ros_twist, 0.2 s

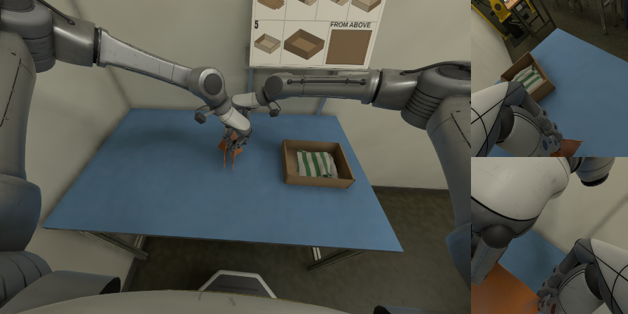R 669 65 974, 6 28 -96, 10 95 28, 0, tips 16 37 132, 24 47 133, 6 42 130, -11 51 131. L 548 50 972, 4 18 -98, 3 98 18, 0, tips 17 -42 134, 25 -48 134, 7 -51 135, -11 -51 131. Base. Head 5 50. Camera 134 8 1416, 64 5 -77, 9 -100 0

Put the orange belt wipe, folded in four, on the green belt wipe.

right_twist: {linear: {x: 0.006, y: -0.070, z: -0.005}, angular: {x: 0.24, y: -0.02, z: 0.04}}
right_gripper: {position: 0.000}
right_thumb: {thumb_x: 0.000, thumb_y: 0.000, thumb_z: 0.000}
right_index: {index_x: 0.000, index_y: 0.000, index_z: 0.000}
right_middle: {middle_x: 0.000, middle_y: 0.000, middle_z: 0.000}
right_ring: {ring_x: 0.000, ring_y: 0.000, ring_z: 0.000}
left_twist: {linear: {x: 0.007, y: -0.068, z: -0.035}, angular: {x: 0.11, y: 0.01, z: 0.00}}
left_gripper: {position: 0.000}
left_thumb: {thumb_x: 0.000, thumb_y: 0.000, thumb_z: 0.000}
left_index: {index_x: 0.000, index_y: 0.000, index_z: 0.000}
left_middle: {middle_x: 0.000, middle_y: 0.000, middle_z: 0.000}
left_ring: {ring_x: 0.000, ring_y: 0.000, ring_z: 0.000}
cmd_vel: {linear: {x: 0.000, y: 0.000}, angular: {z: 0.00}}
head: {pan: 0.00, tilt: 0.00}
